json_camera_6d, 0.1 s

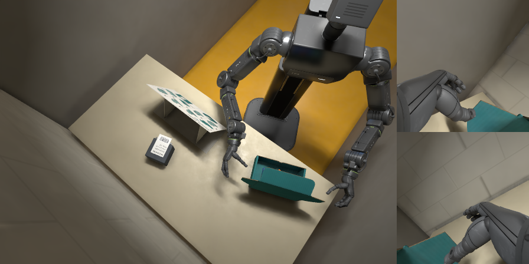R 176 178 1063, 46 89 -6, -88 45 -11, 81, tips 12 -10 103, 18 89 104, 3 89 105, -10 89 102, -24 86 87. L 585 289 996, -83 53 15, -47 -82 33, 44, tips 13 -11 105, 18 -67 105, 3 -68 105, -10 -68 102, -23 -70 92. Base. Camera 1264, -6 -35 -94
{"right": {"position": [0.176, 0.178, 1.063], "rotation": [0.071, -0.105, -0.992, -0.884, 0.454, -0.111], "gripper": 0.081, "thumb": [0.012, -0.010, 0.103], "index": [0.018, 0.089, 0.104], "middle": [0.003, 0.089, 0.105], "ring": [-0.010, 0.089, 0.102], "little": [-0.024, 0.086, 0.087]}, "left": {"position": [0.585, 0.289, 0.996], "rotation": [-0.300, -0.203, -0.932, -0.467, -0.821, 0.329], "gripper": 0.044, "thumb": [0.013, -0.011, 0.105], "index": [0.018, -0.067, 0.105], "middle": [0.003, -0.068, 0.105], "ring": [-0.010, -0.068, 0.102], "little": [-0.023, -0.070, 0.092]}, "base": [0.000, 0.000, 0.000]}

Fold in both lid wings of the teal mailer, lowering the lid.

{"right": {"position": [0.178, 0.180, 1.062], "rotation": [0.071, -0.105, -0.992, -0.884, 0.454, -0.111], "gripper": 0.081, "thumb": [0.012, -0.007, 0.104], "index": [0.018, 0.083, 0.105], "middle": [0.003, 0.085, 0.105], "ring": [-0.010, 0.085, 0.102], "little": [-0.024, 0.082, 0.089]}, "left": {"position": [0.581, 0.289, 0.996], "rotation": [-0.300, -0.203, -0.932, -0.467, -0.821, 0.329], "gripper": 0.044, "thumb": [0.013, -0.011, 0.105], "index": [0.018, -0.067, 0.105], "middle": [0.004, -0.067, 0.105], "ring": [-0.010, -0.069, 0.102], "little": [-0.024, -0.069, 0.092]}, "base": [0.000, 0.000, 0.000]}
